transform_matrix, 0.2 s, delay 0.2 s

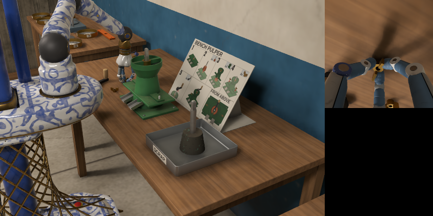R 431 363 797, -4 5 -100, 3 -100 -6, 12, tips 0 -14 147, 11 7 145, -13 9 146. Base. Camera -77 -1374 1564, 34 82 -46, 92 -39 -1
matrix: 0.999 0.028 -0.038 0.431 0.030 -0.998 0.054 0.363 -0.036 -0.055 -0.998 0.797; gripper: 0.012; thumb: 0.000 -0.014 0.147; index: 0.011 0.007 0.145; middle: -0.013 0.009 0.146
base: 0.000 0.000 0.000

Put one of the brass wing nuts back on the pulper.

matrix: 0.999 -0.008 -0.033 0.434 -0.006 -0.998 0.057 0.325 -0.034 -0.057 -0.998 0.859; gripper: 0.000; thumb: 0.000 -0.003 0.141; index: 0.002 0.002 0.140; middle: 0.000 -0.001 0.138
